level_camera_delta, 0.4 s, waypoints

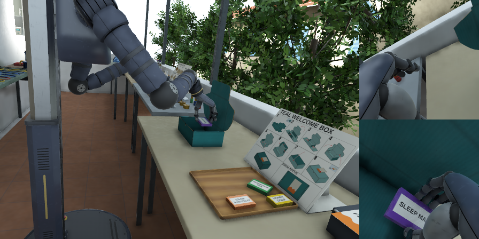R 151 313 1116, -1 100 0, 96 0 26, 49, tips 15 15 124, 21 80 126, 4 80 125, -12 78 122, -28 90 109. L -79 231 1402, 45 89 3, -81 42 -40, 96, tips 15 12 123, 21 -101 126, 4 -106 125, -13 -107 121, -28 -104 102. Base. Camera 1234, 3 28 96, 99 -11 0

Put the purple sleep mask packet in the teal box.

R477514597500499500486t500517497i500489499m500494499r500499500l500500500 L500500500500500500500t500500500i500496498m500500500r500500500l500500500 B500500500
